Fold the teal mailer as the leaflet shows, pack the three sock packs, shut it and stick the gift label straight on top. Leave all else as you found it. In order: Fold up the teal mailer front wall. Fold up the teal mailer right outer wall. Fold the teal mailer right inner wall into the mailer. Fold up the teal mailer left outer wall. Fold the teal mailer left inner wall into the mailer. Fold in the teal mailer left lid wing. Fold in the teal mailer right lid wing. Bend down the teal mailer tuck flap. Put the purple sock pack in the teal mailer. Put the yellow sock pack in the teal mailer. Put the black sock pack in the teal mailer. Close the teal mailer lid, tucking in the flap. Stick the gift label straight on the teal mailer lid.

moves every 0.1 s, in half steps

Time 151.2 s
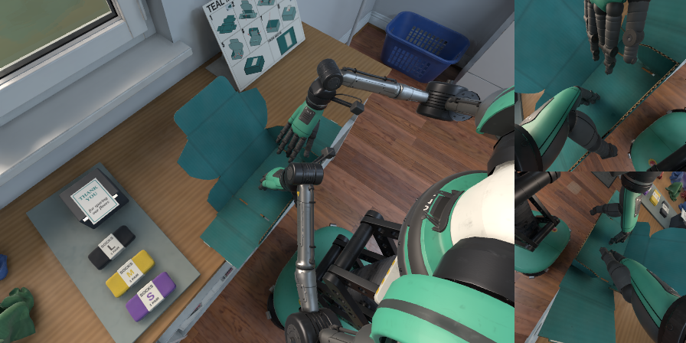C563 R544670369524594526434535433019t556604574i527644597m505632620r482645597l460623585e627634375 L524684326519595477562470427096t515509622i521396625m504397625r488393622l472395602e531656238

R550448562487510509500m499513489
R560464578485512513500m500508492 Lt500498501m503487500
R562478587484512515500m500506494 Lm503486499
R559492586487512514500 L503534495490502489500
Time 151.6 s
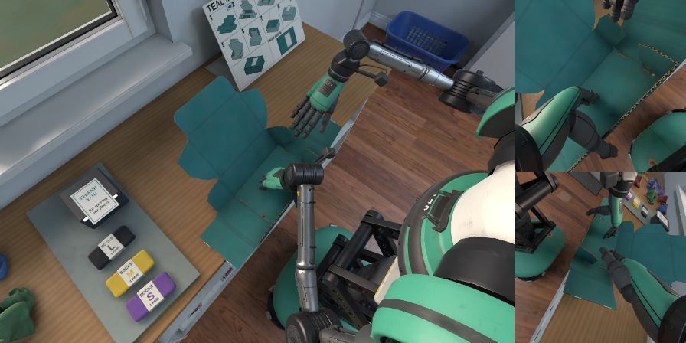C563 R556660384516598515426522436029t556604574i527644597m504652603r482645597l460623585e642627377 L524684326518595477562470427096t515511622i521396625m504397625r488393622l472395602e531656238

R550502581488512512500 Lt501496501m504485499
R539510576489512513500 Lt501496501m504484499
R532514577489512513500e522498491
R525516578489514513500 Lm503483498
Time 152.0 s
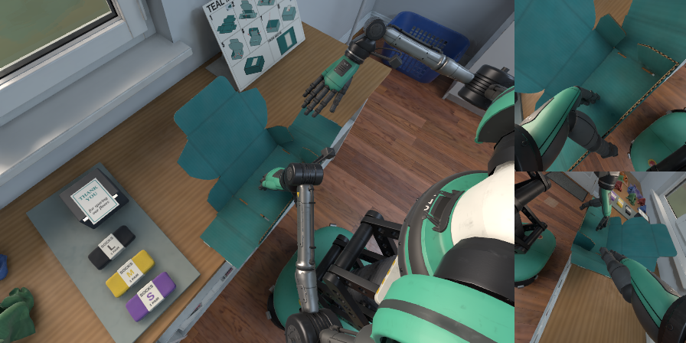C563 R565661399507600505419509441030t556604574i527644597m504653602r482645597l460623585e651624376 L524684326519595477562470427096t516509623i521396625m504397625r488393622l472395602e532656238

R517518579489514513500 L504536495
R509536578490516515500 Lm503482498
R500556573489516519500
R490578562488516521500 Lm504481497
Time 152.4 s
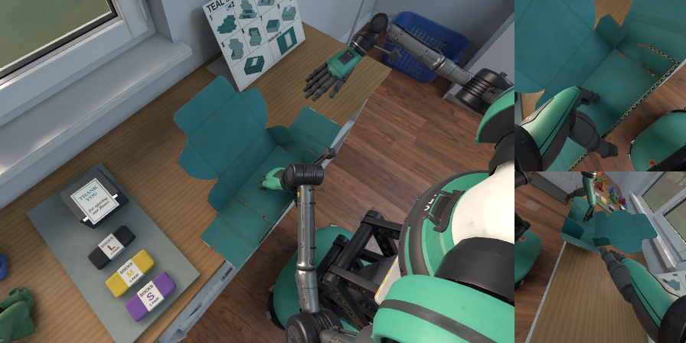C563 R568667414495600497413494451030t556604574i527644597m504653602r482645597l460623585e649627375 L524684326519596477562470427096t516509623i521396625m504396625r488393622l472395602e532656238

R480590550491516520500
R467596527493518519500
R455600501493518519500 Lm504480497
R448596475493518519500
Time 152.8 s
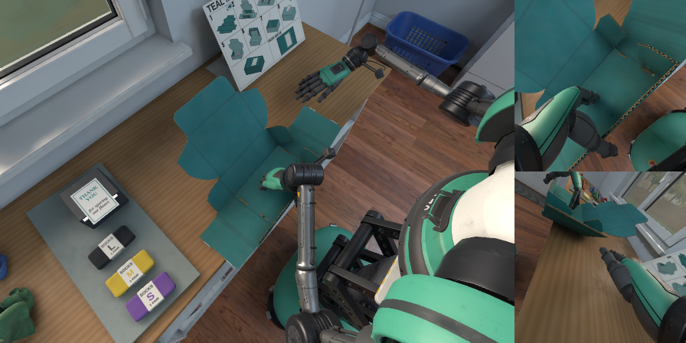C563 R563683419482598492410480461030t556604574i527644597m504653602r482645597l460623585e642635371 L524684326519596477562470427096t516509623i521396625m504396625r488393622l472395602e532656238

R443586457494516517500
R437568441496514513500 Lm504480496
R433548428498510508500 Lm504479496
R431530418499506506500
